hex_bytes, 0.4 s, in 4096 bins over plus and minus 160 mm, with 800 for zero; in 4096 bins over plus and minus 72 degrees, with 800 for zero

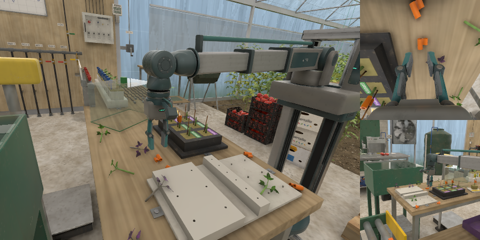R -49 265 499, 2 100 -3, -88 0 -48, 30. Camera 1174, 2 35 94, 100 -7 0

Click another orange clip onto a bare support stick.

8018129307F47FB7FDBFC
